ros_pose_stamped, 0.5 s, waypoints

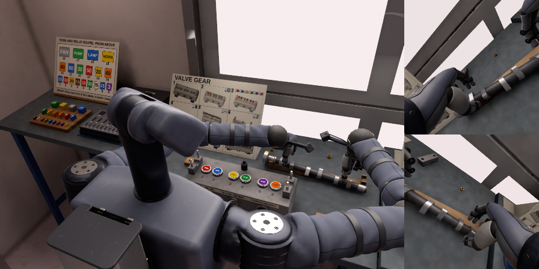R 629 -349 59, -13 6 -99, 99 -7 -14, 40, tips 15 19 124, 24 74 125, 6 74 125, -10 40 66, -21 39 60. L 644 -147 69, 15 4 -99, -99 9 -14, 40, tips 15 -19 125, 23 -74 125, 6 -74 126, -10 -40 66, -21 -39 59. Base. Camera -322 -331 874, 71 40 -58, 43 -90 -8
right_pose: {position: {x: 0.6294, y: -0.3487, z: 0.0589}, orientation: {x: -0.732, y: -0.678, z: 0.027, w: 0.068}}
right_gripper: {position: 0.0403}
right_thumb: {thumb_x: 0.0147, thumb_y: 0.0189, thumb_z: 0.1244}
right_index: {index_x: 0.0239, index_y: 0.0742, index_z: 0.1253}
right_middle: {middle_x: 0.0063, middle_y: 0.0742, middle_z: 0.1254}
right_ring: {ring_x: -0.0103, ring_y: 0.0403, ring_z: 0.0658}
right_little: {little_x: -0.0212, little_y: 0.0387, little_z: 0.0598}
left_pose: {position: {x: 0.6441, y: -0.1465, z: 0.0694}, orientation: {x: -0.673, y: 0.735, z: -0.035, w: 0.067}}
left_gripper: {position: 0.0400}
left_thumb: {thumb_x: 0.0152, thumb_y: -0.0191, thumb_z: 0.1247}
left_index: {index_x: 0.0235, index_y: -0.0740, index_z: 0.1251}
left_middle: {middle_x: 0.0060, middle_y: -0.0742, middle_z: 0.1255}
left_ring: {ring_x: -0.0096, ring_y: -0.0403, ring_z: 0.0660}
left_little: {little_x: -0.0213, little_y: -0.0389, little_z: 0.0591}
base: {forward: 0.0000, left: 0.0000, turn_left: 0.000}

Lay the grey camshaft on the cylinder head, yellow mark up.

right_pose: {position: {x: 0.6304, y: -0.3469, z: 0.0256}, orientation: {x: -0.731, y: -0.678, z: 0.027, w: 0.068}}
right_gripper: {position: 0.0293}
right_thumb: {thumb_x: 0.0147, thumb_y: 0.0244, thumb_z: 0.1244}
right_index: {index_x: 0.0239, index_y: 0.0697, index_z: 0.1253}
right_middle: {middle_x: 0.0063, middle_y: 0.0688, middle_z: 0.1254}
right_ring: {ring_x: -0.0104, ring_y: 0.0403, ring_z: 0.0659}
right_little: {little_x: -0.0209, little_y: 0.0388, little_z: 0.0598}
left_pose: {position: {x: 0.6445, y: -0.1449, z: 0.0347}, orientation: {x: -0.673, y: 0.735, z: -0.035, w: 0.067}}
left_gripper: {position: 0.0302}
left_thumb: {thumb_x: 0.0152, thumb_y: -0.0267, thumb_z: 0.1247}
left_index: {index_x: 0.0235, index_y: -0.0693, index_z: 0.1257}
left_middle: {middle_x: 0.0060, middle_y: -0.0734, middle_z: 0.1256}
left_ring: {ring_x: -0.0096, ring_y: -0.0403, ring_z: 0.0661}
left_little: {little_x: -0.0210, little_y: -0.0388, little_z: 0.0591}
